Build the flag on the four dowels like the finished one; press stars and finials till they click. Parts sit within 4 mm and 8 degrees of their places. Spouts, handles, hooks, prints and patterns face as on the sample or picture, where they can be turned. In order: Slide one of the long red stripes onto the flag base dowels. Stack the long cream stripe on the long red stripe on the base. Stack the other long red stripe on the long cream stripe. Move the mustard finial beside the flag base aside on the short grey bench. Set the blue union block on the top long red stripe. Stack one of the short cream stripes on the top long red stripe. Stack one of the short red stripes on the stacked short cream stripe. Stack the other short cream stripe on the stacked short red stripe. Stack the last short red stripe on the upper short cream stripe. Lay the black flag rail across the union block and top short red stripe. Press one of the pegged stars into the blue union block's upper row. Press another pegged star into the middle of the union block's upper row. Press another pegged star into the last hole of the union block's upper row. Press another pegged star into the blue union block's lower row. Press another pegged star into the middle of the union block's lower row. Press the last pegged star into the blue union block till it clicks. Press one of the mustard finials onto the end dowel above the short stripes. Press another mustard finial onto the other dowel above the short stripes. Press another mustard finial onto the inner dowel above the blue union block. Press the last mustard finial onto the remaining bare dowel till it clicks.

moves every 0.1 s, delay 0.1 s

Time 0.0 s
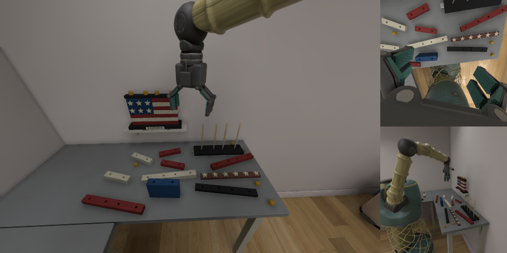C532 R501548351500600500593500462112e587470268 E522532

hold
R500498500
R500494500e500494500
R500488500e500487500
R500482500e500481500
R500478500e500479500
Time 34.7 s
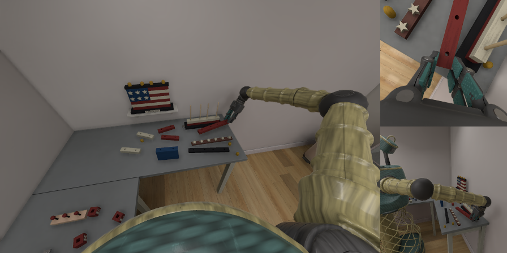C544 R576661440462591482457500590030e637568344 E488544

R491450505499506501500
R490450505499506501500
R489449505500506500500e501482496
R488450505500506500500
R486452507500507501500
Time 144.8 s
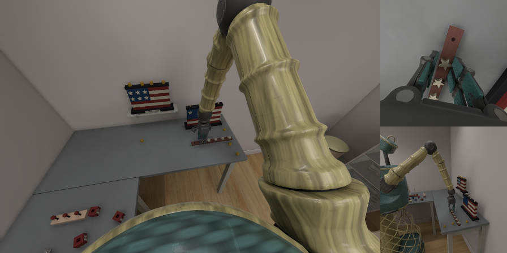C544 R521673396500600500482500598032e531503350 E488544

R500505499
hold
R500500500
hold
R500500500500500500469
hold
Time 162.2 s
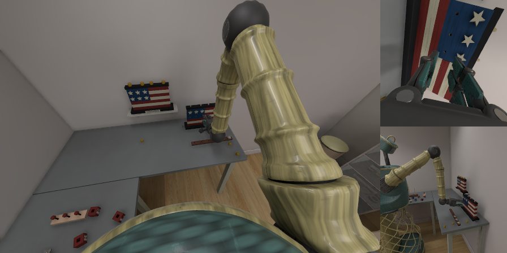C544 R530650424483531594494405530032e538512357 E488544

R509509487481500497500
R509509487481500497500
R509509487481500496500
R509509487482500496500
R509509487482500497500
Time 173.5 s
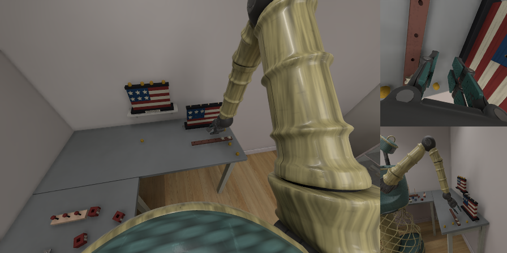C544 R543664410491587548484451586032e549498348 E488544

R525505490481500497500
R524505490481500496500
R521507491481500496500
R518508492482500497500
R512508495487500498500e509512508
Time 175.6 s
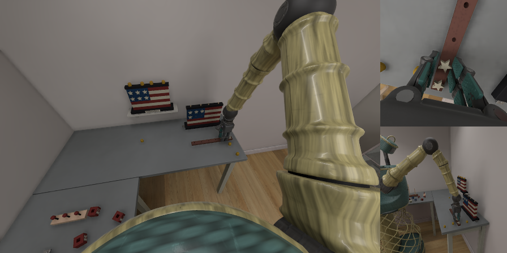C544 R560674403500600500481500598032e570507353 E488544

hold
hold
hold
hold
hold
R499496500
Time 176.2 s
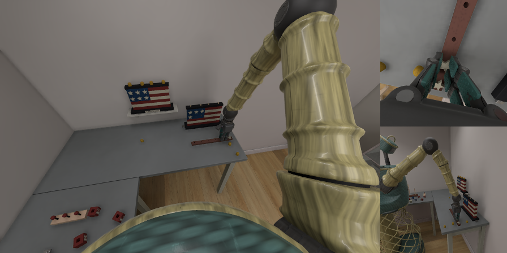C544 R561674403500600500481500598016e570507353 E488544

R499489500
R497486500502500500500
R494488502505500501500
R489492505509500502500
R484493509514500502500
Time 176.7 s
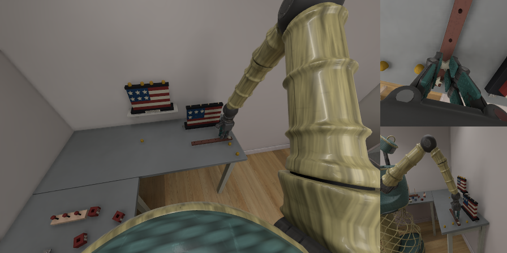C544 R559669404499600505481495598016e569503351 E488544

R481494510517500503500
R479494511518501504500
R478494511519501504500
R479494511519500503500
R479494511519500503500
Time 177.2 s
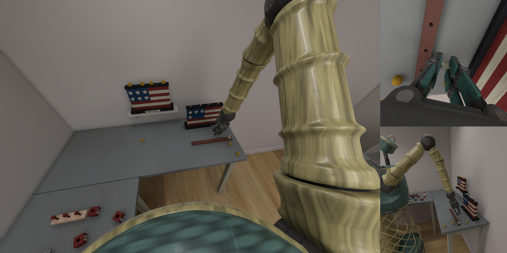C544 R548666409493593536483463591016e558499349 E488544

R478493511519500503500e470504502
R479493510519500504500e472507504
R480494510519500504500e472511505
R479494511519500504500e473514507
R478494511519500503500e474517508
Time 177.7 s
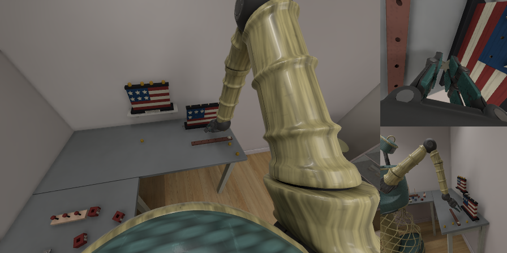C544 R537662415488574566487433573016e541501350 E488544

R478493511519500503500e476519509
R479494511519500503500e479521510
R479494511519500504500
R479494511519500504500
R479493511520501504500
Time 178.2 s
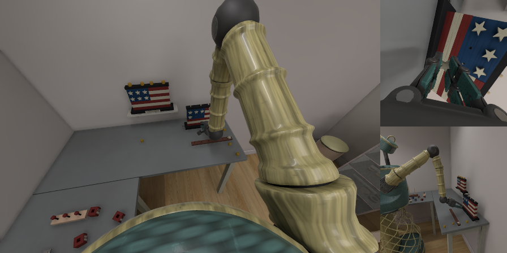C544 R526659421484550585491413549016e529511355 E488544

R479493511520501503500
R480494511519500503500
R480494511519500504500
R483495510517500503500e492529510
R487496510514500502500
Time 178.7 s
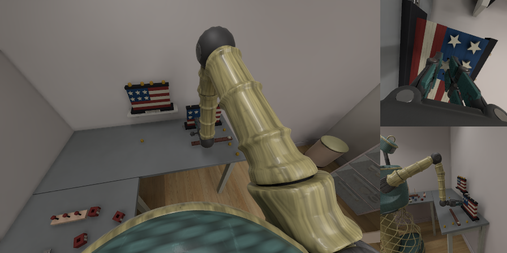C544 R514655427483513598498401512016e520526360 E488544

R491498507510500502500
R496499504
R499500502502500500500
R500500500
hold
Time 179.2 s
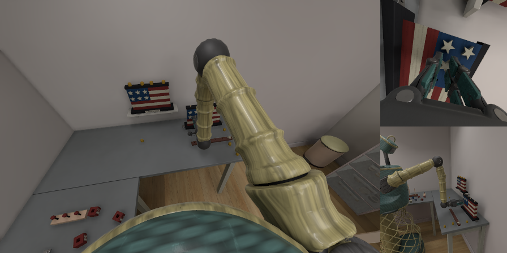C544 R511654430482500598500400500016e518534363 E488544

hold
R501501501
R503503502501500501500
R504504503
R504504503
R502501503
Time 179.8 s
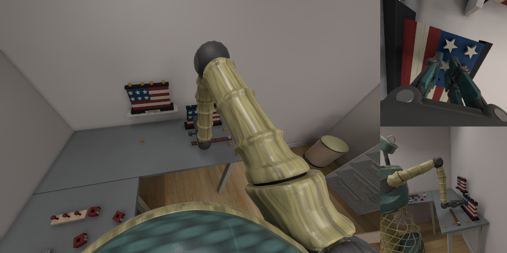C544 R512655430482499598500400499016e518536363 E488544

R500499504
R499499505
R499500506
R499500507
R499500508
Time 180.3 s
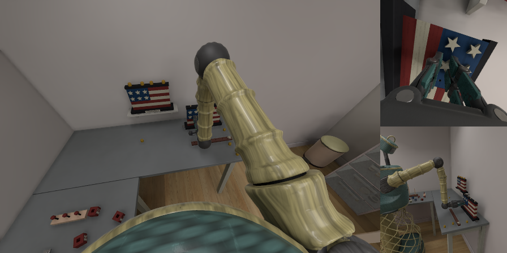C544 R512655433482499598500400499016e519536364 E488544

hold
R499500506
hold
hold
R500500501
R501500498
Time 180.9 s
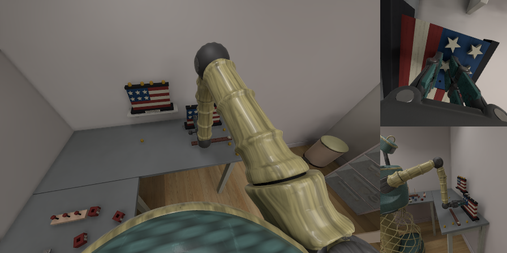C544 R512655434482499598500400499016e519536364 E488544

R501500497
hold
hold
R500500499501501500515
hold
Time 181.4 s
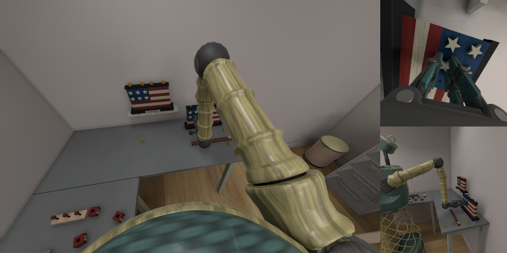C544 R512655433482499598500400499016e519536364 E488544

R500500499500500500500
hold
R500499499
R501499493
R502500486
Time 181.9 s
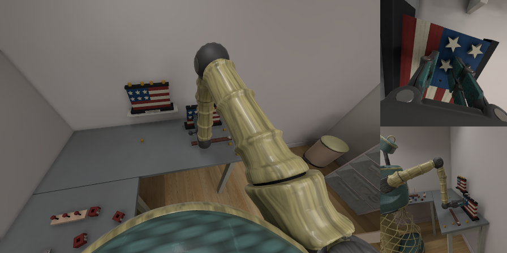C544 R512655433483499599500400499032e518536364 E488544

R506501485497500499500e503495499
R510501488494500499500e507488498
R516502491490500498500e511481496
R520504491485500497500
R523504491483500497500
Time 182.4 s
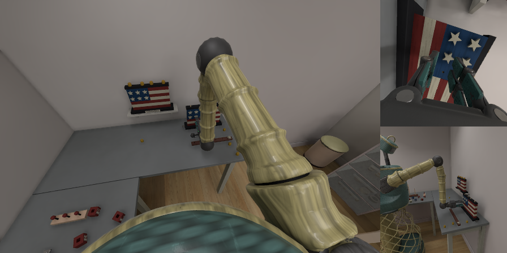C544 R517656426483508598499400507032e521532363 E488544

R524505491482500497500
R525505491481500497500
R525505491482500497500
R525504490482500497500
R524504491481500497500
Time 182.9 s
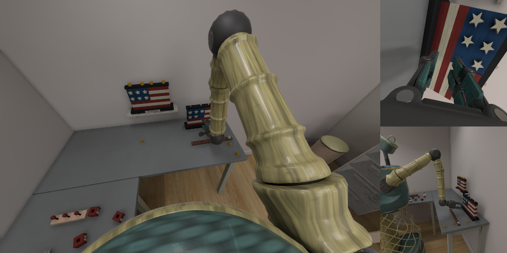C544 R529659422484537592494407536032e529517358 E488544

R524504491481499496500
R524505490482499497500e525478491
R525504490482500497500e529479491
R525504490481500496500e530481491
R525504490481500496500
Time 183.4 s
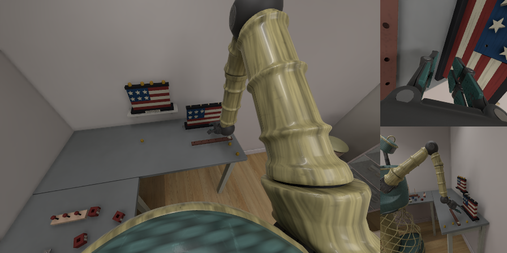C544 R544662416487568572488427567032e541505352 E488544

R524504491482500497500
R524504490482500497500
R525504491482500497500
R524504490482500497500
R524504490482500496500
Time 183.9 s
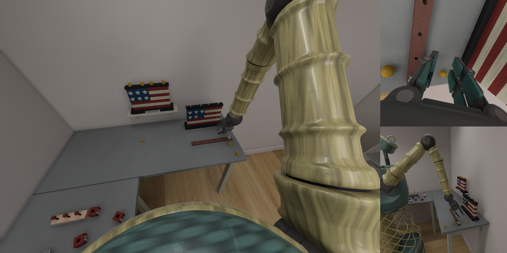C544 R557665411492589545484454587032e561499348 E488544

R524504490481500496500
R523505491481500497500
R521506492483500497500
R517508493484500497500
R509507496488500498500
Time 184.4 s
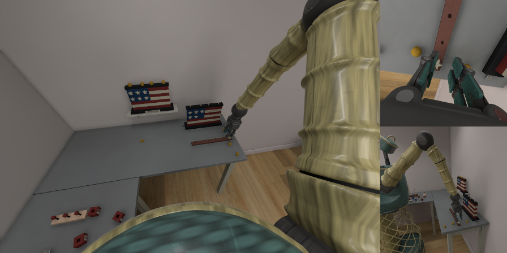C544 R570667406498599513482487598032e583502347 E488544

R505506498492500498500
hold
hold
R499499499
hold
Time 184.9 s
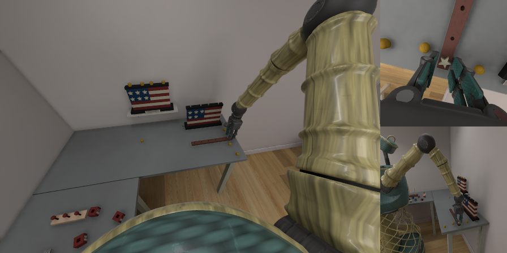C544 R573670405500600500482500598032e587507349 E488544

hold
hold
R499504500
R499509500
R500511500
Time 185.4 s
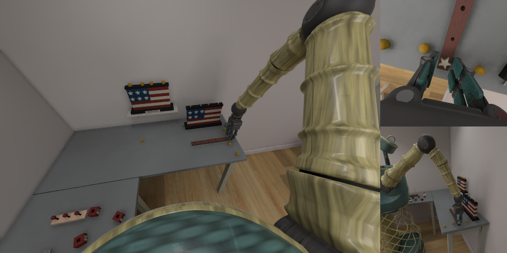C544 R573671405500600500482500598032e586507350 E488544

R500509500
R500505499
hold
hold
hold
R500500500500499500469
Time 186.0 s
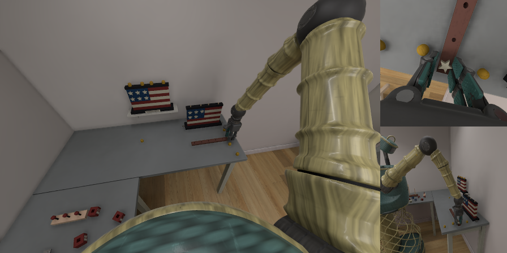C544 R573675405500600500482500598032e586510351 E488544

hold
hold
hold
R499498500
R499492500
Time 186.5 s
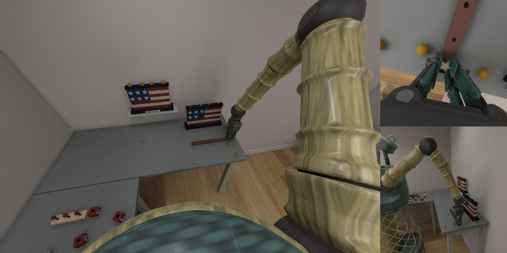C544 R573675405500600500481500598017e586510351 E488544

R499487500
R496487501503500501500
R491489503507500502500
R485492507512501502500
R481494510516501502500
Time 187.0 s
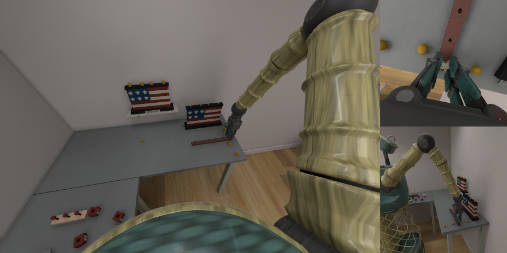C544 R572669406499600505481495598016e586505348 E488544

R479494510517500503500
R478493510518500504500
R478493510519500504500
R478494511519500503500
R477494511519500503500e452502504
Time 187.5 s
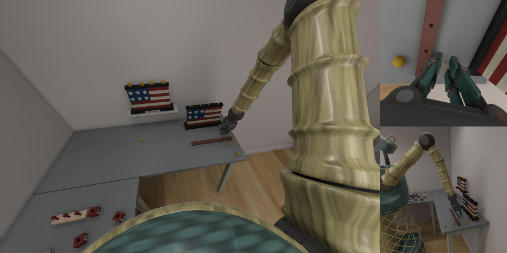C544 R560666411493593536483463591016e568500349 E488544

R478493511519500503500e456506505
R479494510519500503500e460509506
R479494510519501504500
R478494510519501504500
R478493511519500503500
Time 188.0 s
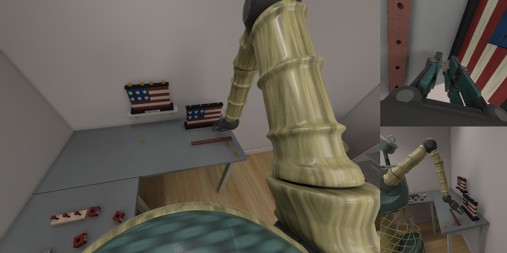C544 R549662417488574566487433573016e545503351 E488544

R478494510519500503500
R478494510519500503500
R478494511519500503500e485524512
R478494511519500504500
R478494510520500504500
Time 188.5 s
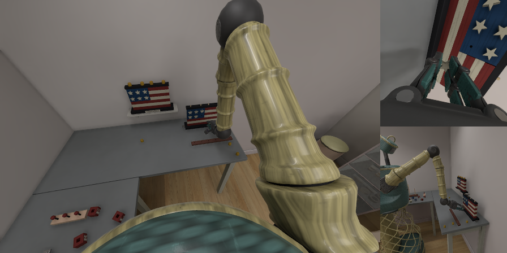C544 R537658423485547587491412546016e532513356 E488544

R478494510520500504500
R479494511519500503500
R479494511518500503500
R483495510516500503500
R489497509513500503500
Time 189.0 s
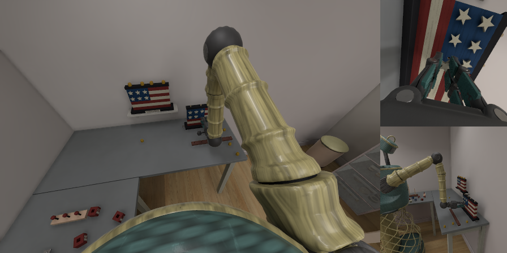C544 R525655428483513598497401513016e525528362 E488544

R494499506508500502500
hold
hold
hold
R501501502
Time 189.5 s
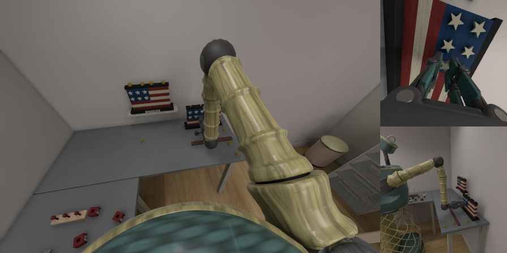C544 R522654431482500598500400500016e523534364 E488544

R503503503
R505503503e507505503
R504503503
R502502504
R500500504
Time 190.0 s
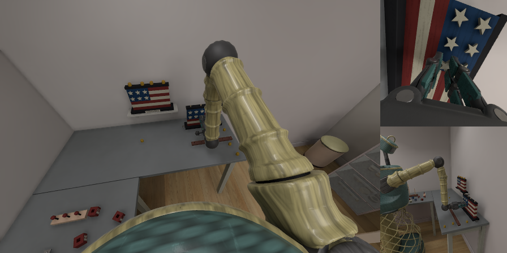C544 R524655432483500598500400500016e525535365 E488544

R499499504
R498499505
R498500507
R498500509
hold
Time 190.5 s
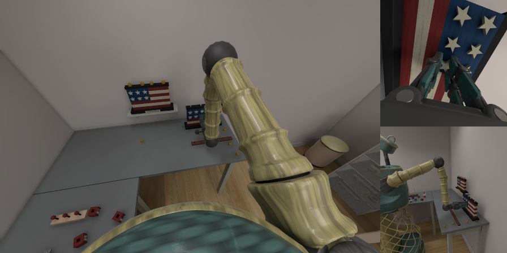C544 R523655435482500598500400500016e525536365 E488544

hold
R500500500
R501500498
R501500497
hold
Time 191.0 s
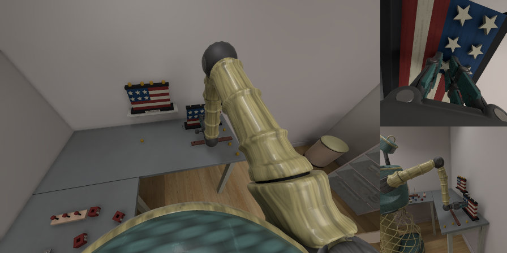C544 R523655436482500598500400500016e525536365 E488544

hold
R500500499501500500524
hold
hold
hold
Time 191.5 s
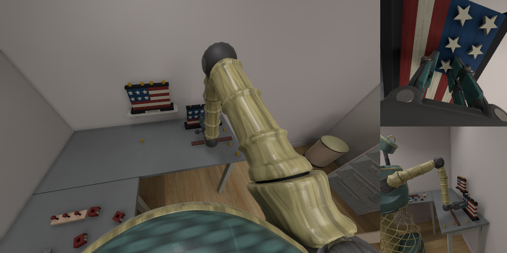C544 R524656435482499598500400499041e525536365 E488544

R499499498
R501499493
R503500487499500500500
R505500487497500499500
R507501491495500499500
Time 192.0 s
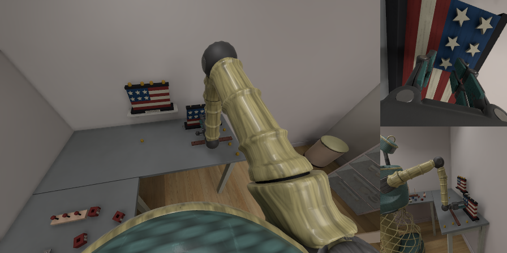C544 R524656431482501598500400501041e525536365 E488544

R511503495490500498500
R515504498486500497500e511476493
R517503499483500497500
R518504499482500497500
R518505499482500497500
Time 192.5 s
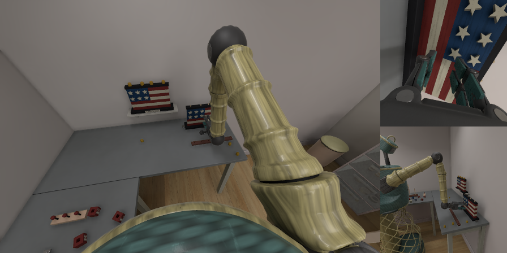C544 R532657430483524596496403523041e528526362 E488544

R518505500481500497500
R518504500481500497500
R519503499482500497500
R518504499482500497500e520478491
R518504499481500496500e523480491
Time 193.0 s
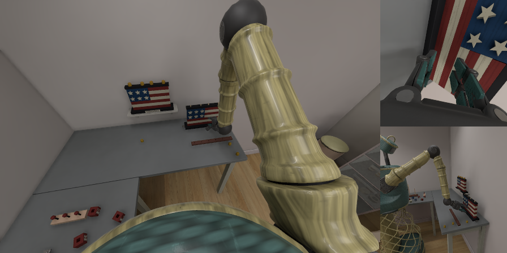C544 R542660430485555582491416554041e535513357 E488544

R519504499481500496500
R519503499482500497500
R518504499482500497500
R518504499482500497500
R518504498481500497500
